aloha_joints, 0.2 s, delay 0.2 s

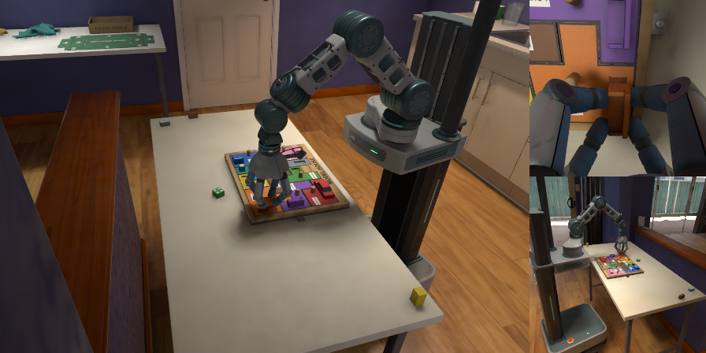R joints -58 66 40 98 0 42 -43, 558 86 61, 0 0 -100, 82 57 0, 30, tips 0 -24 156, 27 0 156, 0 25 157, -25 0 157. Torso joints 580. Base. Camera 991 852 729, -40 -73 -56, -88 47 3
[-1.019, 1.154, 0.690, 1.716, 0.000, 0.733, -0.743, 0.19, 0.000, -0.024, 0.156, 0.027, 0.000, 0.156, 0.000, 0.025, 0.157, -0.025, 0.000, 0.157, 0.580, 0.000, 0.000, 0.000]

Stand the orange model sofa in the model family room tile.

[-1.008, 1.148, 0.726, 1.716, -0.004, 0.702, -0.746, 0.10, 0.000, -0.015, 0.154, 0.013, 0.000, 0.151, 0.000, 0.011, 0.151, -0.011, 0.000, 0.151, 0.580, 0.000, 0.000, 0.000]
